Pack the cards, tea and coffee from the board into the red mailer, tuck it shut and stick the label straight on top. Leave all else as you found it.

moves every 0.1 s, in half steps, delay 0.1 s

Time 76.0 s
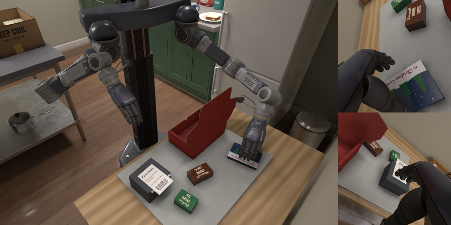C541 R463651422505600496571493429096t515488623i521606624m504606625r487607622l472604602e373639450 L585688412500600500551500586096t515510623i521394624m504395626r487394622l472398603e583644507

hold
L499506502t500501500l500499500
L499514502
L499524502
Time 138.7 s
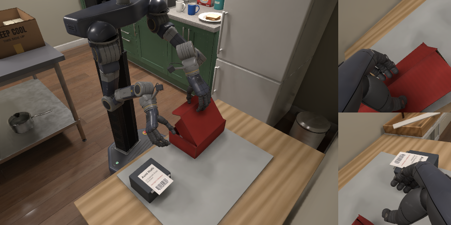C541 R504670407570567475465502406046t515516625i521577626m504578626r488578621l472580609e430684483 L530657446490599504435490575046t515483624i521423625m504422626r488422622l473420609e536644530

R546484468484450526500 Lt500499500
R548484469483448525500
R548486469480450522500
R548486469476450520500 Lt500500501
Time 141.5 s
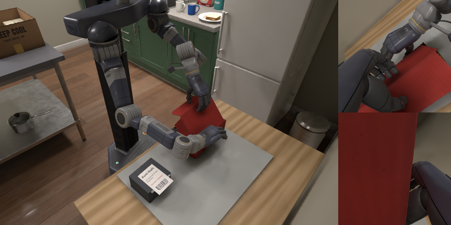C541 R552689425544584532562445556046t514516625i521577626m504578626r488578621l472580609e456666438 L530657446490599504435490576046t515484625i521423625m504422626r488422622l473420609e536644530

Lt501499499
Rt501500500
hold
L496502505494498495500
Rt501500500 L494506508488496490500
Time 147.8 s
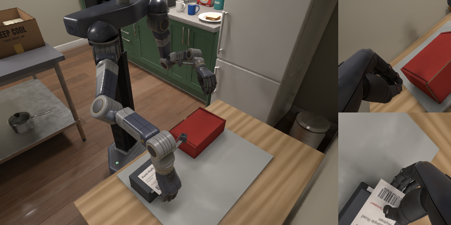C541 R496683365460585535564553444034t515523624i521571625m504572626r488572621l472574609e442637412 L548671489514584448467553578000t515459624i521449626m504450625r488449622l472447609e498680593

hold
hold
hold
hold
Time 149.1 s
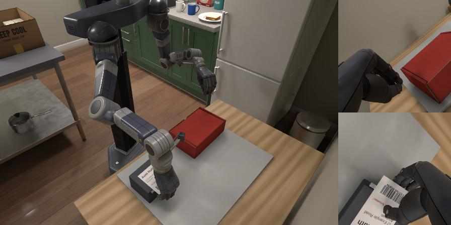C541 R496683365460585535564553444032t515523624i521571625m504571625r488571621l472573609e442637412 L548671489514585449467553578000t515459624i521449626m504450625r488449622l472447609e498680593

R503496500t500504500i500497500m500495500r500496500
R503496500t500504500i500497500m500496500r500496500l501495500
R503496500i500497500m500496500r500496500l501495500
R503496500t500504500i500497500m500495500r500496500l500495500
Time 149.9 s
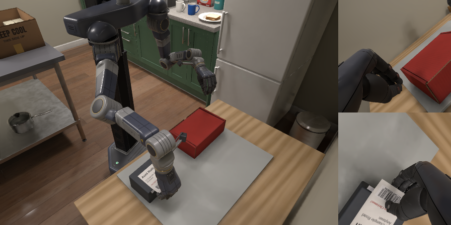C541 R497683364460585535563553444013t515533624i521563625m504559625r488561621l472560609e444635412 L548671489514584448467553578000t515459624i521449626m504450625r488449622l472447609e498680593

R503496500t500504500i500497500m500495500r500495500l500495500
R503496500t499504500i500496500m500495500r500495500l501495500
Rt499504500m500495500r500495500
R502496501t500504500i500496500m500496500r500495500
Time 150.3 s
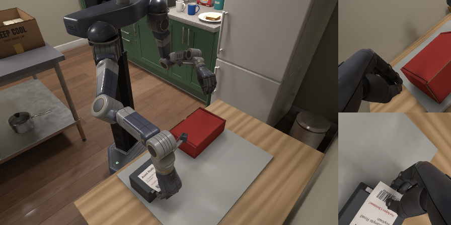C541 R498682363460585535563553444004t515537625i521559625m504554626r488554622l472554609e445634412 L548671489514584448467553578000t515459624i521449626m504450625r488449622l472447609e498680593

Rt500499500i500496501m500499500l500499500
R497494503i500496500m500500499
R496488505i500495500
R495478506t500505499i500498499m500498499r500497500l500497500
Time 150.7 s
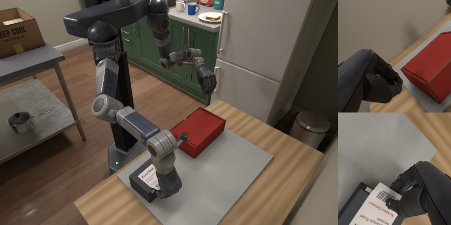C541 R497681364460585535564553444003t515536625i521554625m504553625r488551622l472553609e445634412 L548671489514584448467553578000t515459624i521449626m504450625r488449622l472447609e498680593

R492472509t501509498i500497499m500497500r499500500l500501500
R490470510t501513496i500496498m500496499l500501500
R490470510r500498500l500498500
R490468510i499495498m501495498
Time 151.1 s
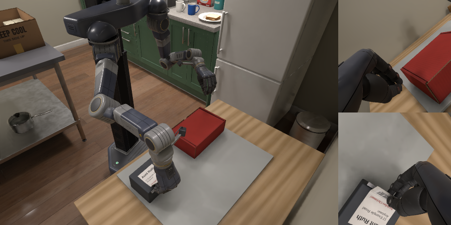C541 R496675365460585535564553444000t515541624i521552625m504552626r487550622l472552609e442633411 L548671489514584448467553578000t515459624i521449626m504450625r488449622l472447609e498680593

R491466511
R492460509 Lt501497499i500503499
R496454505m500496498e499474492
R503452500
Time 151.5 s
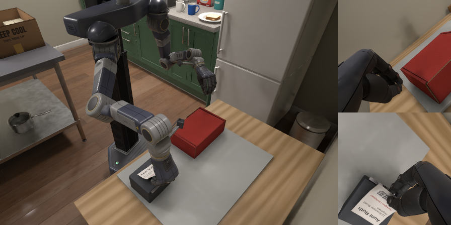C541 R494667366460585535564553444000t515541624i521553625m504551625r488548622l472549609e441630410 L548671489514584448467553578000t515459624i521449626m504450625r488449622l472447609e498680593

R509452495
R515454491
R514460489
R513470490
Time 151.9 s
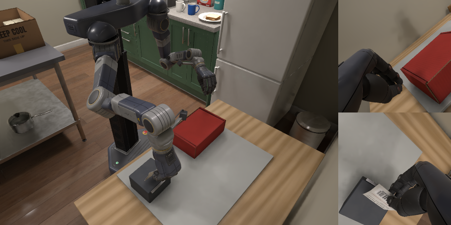C541 R497657364460585535563553444000t515541624i521553625m504551625r488548622l472549609e446622409 L548671489514585449467553578000t515459624i521449626m504450625r488449622l472447609e498680593

R509480495
R503490500
hold
hold
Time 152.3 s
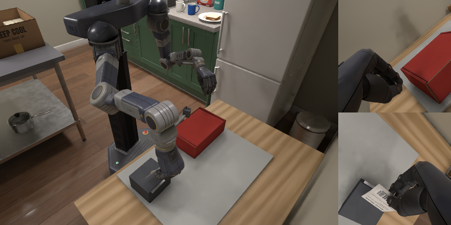C541 R499655363460585535564553444000t515541624i521553625m504551625r488548622l472549609e448619409 L548671489514585448467553578000t515459624i521449626m504450625r488449622l472447609e498680593

hold
R506498515
R513500531501498498500
R523500555
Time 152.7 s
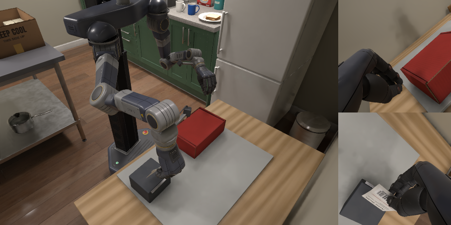C541 R500655366460585535564553445000t515541624i521553625m504551625r488548622l472549609e447621409 L548671489514585449467553578000t515459624i521449626m504450625r488449622l472447609e498680593

R532500575501498498500
R539502588e499530507
R542502594501498498500t500508497m500496497
R541502595
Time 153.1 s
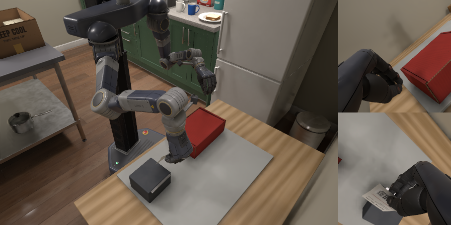C541 R508656384461585535566552446000t515541624i521553625m504551625r488548622l472549609e447628410 L548671489514585449467553578000t515459624i521449626m504450625r488449622l472447609e498680593

R541502595503498500500e515520510
R542500594504498498500e510494500
R542500594e507478495
R541502592501498498500e511468493
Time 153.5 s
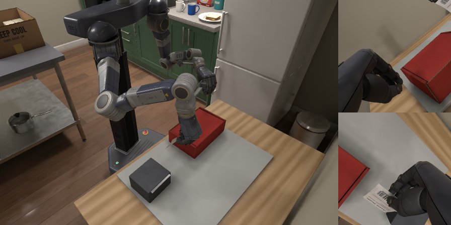C541 R518656405461585535567553447000t515541624i521553625m503551624r488548622l472549609e449629411 L548671489514584448467553578000t515459624i521449626m504450625r488449622l472447609e498680593

R541502592501496498500e521476499
R542502594503498497500e535492508
R542502594504498498500e541490510
R541502592e544480510
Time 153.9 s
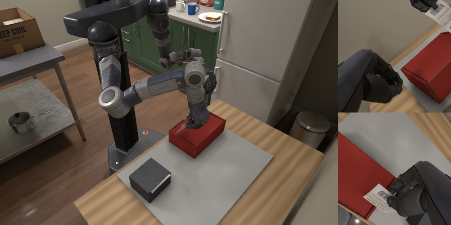C541 R527657425461585536568553450000t515541624i521553625m503551624r488548622l472549609e455625412 L548671489514584448467553578000t515459624i521449626m504450625r488449622l472447609e498680593

R541502590501498498500e547490515
R535508575e542506518
R527516555e535510518 L497500500
R517526529501500498500e517512511 L495500493
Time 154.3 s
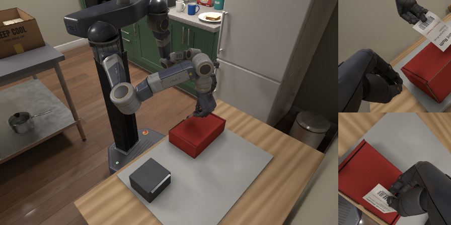C541 R535659442461585536569553451000t515541624i521553625m503551624r488548622l472549609e464625415 L548671489514584448467553578000t515459624i521449626m504450625r488449622l472447609e498680593

R509532508 L491502482
R509532492t499508498m501496499 L487506466
R511532486 L484508451
R515530484 L481508444
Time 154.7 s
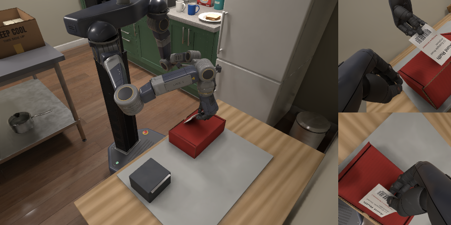C541 R538667441461585536569553451000t515541624i520553625m504551625r488548622l472549609e465628417 L546672482514585449467553578000t515459624i521449626m504450625r488449622l472447609e500681588

R517528485 L481510441500500500500
R516530487 L481510441
R513532487 L482508446
R510528490 L485504462
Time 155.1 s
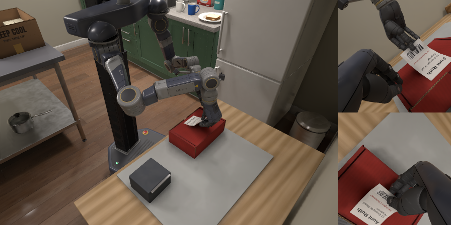C541 R542674438461585536569553451000t515541624i521553625m504551625r488548622l472549609e467630418 L542675469514585449467553578000t515459624i521449626m504450625r488449622l472447609e507680582

R507524495 L489502478
R501514498 L495500491
hold
hold
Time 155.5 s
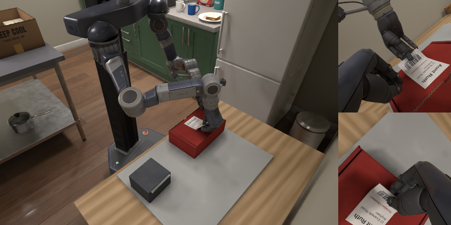C541 R543678437461585536570553451000t515541624i521553625m504551625r488548622l472549609e467632419 L541675465514585449467553578000t515459624i521449626m504450625r488449622l472447609e509680580

hold
L497500503500502500500
hold
hold
R498498499
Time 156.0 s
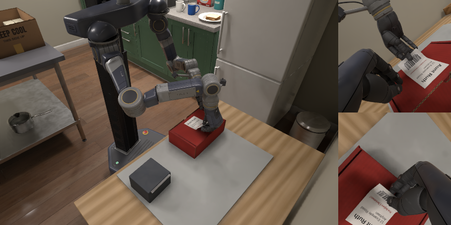C541 R543678437461585536570553451000t515541624i521553625m504551625r488548622l472549609e467632419 L541675465514585449467553578000t515459624i521449626m504450625r488449622l472447609e509680580

hold
hold
hold
L489500491
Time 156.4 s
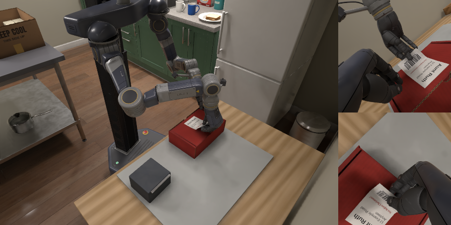C541 R543678437461585536570553451000t515541624i521553625m504551625r488548622l472549609e467632419 L541675465514585449467553578000t515459624i521449626m504450625r488449622l472447609e509680581

L475500477
L456500456
L444502445
L448510450
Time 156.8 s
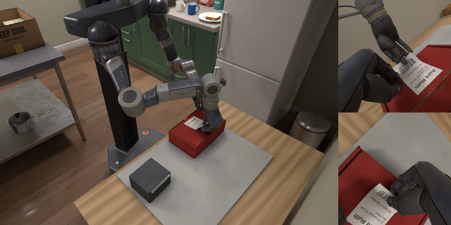C541 R543677437461585536570553451000t515541624i521553625m504551625r488548622l472549609e467632419 L535675458514585449467553578000t515459624i521449626m504450625r488449622l472447609e511679574

Rm500495497 L462520464
L478526482
L493530497e493504505
L499524502
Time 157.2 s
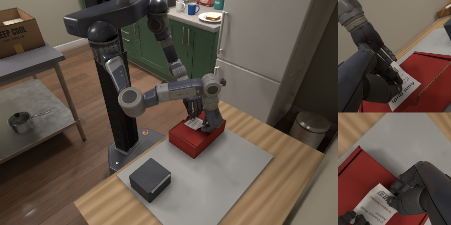C541 R543678436461585536570553451000t515541624i521553625m504551625r488548622l472549609e467632419 L528680451514585449467553578000t515459624i521449626m504450625r488449622l472447609e510680571

L500514503
Lt500497499
L499508502t500497500
hold
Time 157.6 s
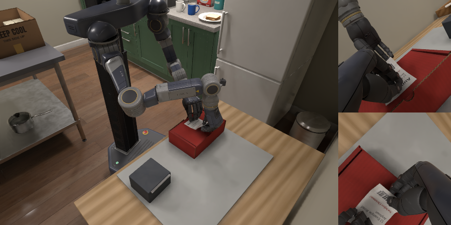C541 R543677437461585536570553451000t515541624i520553625m503551625r488548622l472549609e467632419 L528682451514584448467553578000t515457623i521448626m504450625r488449622l472447609e509680572

hold
Rt499506498i500496499m501496498 Lt501496498i499506497m500502499
Rt500502499i500499499m500499499 Lt502488494i499510496m500505498
Rt500499500i500501500m500501500r500501500l500501500 Lt503479489i499515493m500507496
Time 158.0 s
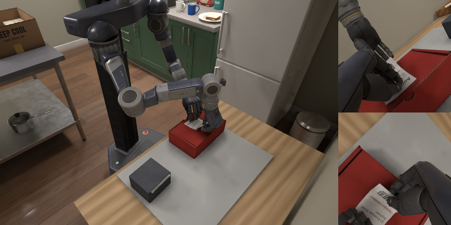C541 R543677437461585536570553451000t515540624i521553625m504551625r488548622l472549609e467632419 L528682451514584448467553578000t515456623i521448626m504450625r488449622l472447609e509680572

Rt500498500i500503500m500502500r500503500l500503500 Lt503477488i499516493m501507496
Rt500497500i500504500m500503500r500504500l500504500 Lt502486493i498513495m501505498r500504500l500503500
Rt500495500i500505500m500504500r500505500l500505500 Lt501495498i496507498m500503500l500504500
Rt500489500i500514500m500513499r500517501l500515500 L499502502t500502501i495502500m500502500
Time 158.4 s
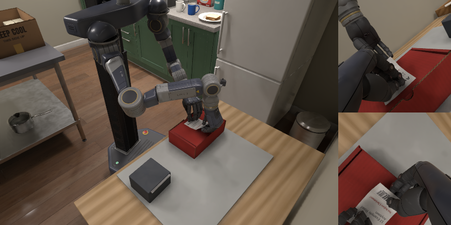C541 R543678436461585536570553451002t515538624i521555625m504554625r488551622l472553609e467632419 L528683451514585448467553578000t515451621i525453624m505451624r487451622l472448609e509680572

Ri500515500m500512500r500515500l500512500 Lt501502501i497503499m500501500l501502500
Ri500514500
Ri501509500l500505500 Lt502500501i499505498
Ri501502501l500504500
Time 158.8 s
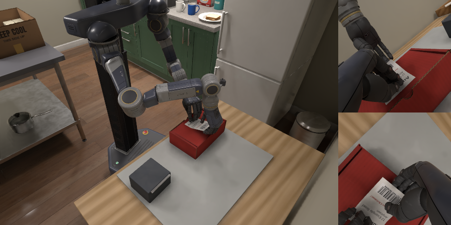C541 R543678437461585536570553451026t515528624i521571625m504566625r488566622l472565609e467632419 L528683451514584448467553578000t513453621i522451625m504450625r488453622l473451609e509680572

R503498500i500495501 L499504502t502504501i499502499m500501499
R507498495i500494500 L499506502t501504501i500501500m500501500
R514500486i500495500e513486503
R523500478 Lt501504501m499500501r500501499
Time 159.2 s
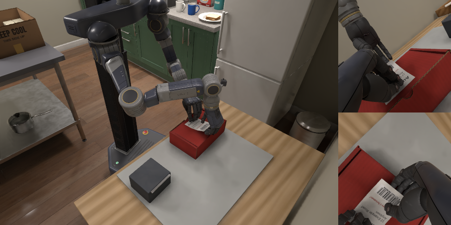C541 R545677435461585536570553451025t515527624i521568625m504566625r488566622l472569609e469630419 L528683451514584448468554578000t513454622i522451625m504450625r488453622l473451609e509680572

R532500470499502502500 Li500501500m499500500
R539504465499504502500 Lt500504500
R541512459496506502500 Lt500504500i501500500
R541522459495506503500
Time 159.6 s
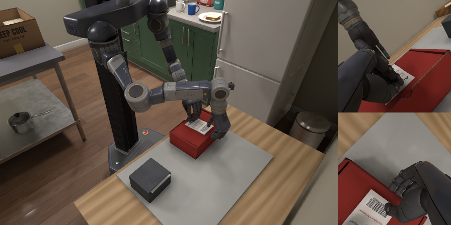C541 R552678428461584537568553450024t515527624i521566625m504566625r488566622l472569609e477627424 L528683451514584448468554578000t513454621i523451625m503450625r488454621l473451609e508680572

R530540473495508503500 Lt500504501
R514556489496508502500
R499552502496506502500
R488534511497504500500
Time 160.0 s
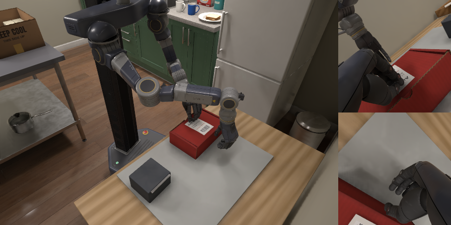C541 R558688423460584537563554445024t515527624i521566625m504567625r488566622l472569609e483629429 L528683451514584448468554578000t513456621i523451625m503449625r488454621l473451609e508680572

R487516513 L504506498
R487504513 L511506493
L520504485
R497500503499500502500 L526504477t501499500i499502499m500500501
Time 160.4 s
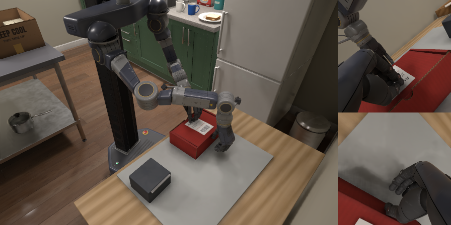C541 R556691425461585536563553443022t515529624i521566625m504567625r488566622l472569609e480631428 L529683450514584448468554578000t513456621i524451625m503450625r488454621l473451609e511679570

Rt500497501 L530506473
R497500503 L531506471t501498500i498502499
Rt500496501 L534506468t501497500i498501499m500499500r500496500l500496500
Rt500495501 L535506467t502495500i498502499m501500500
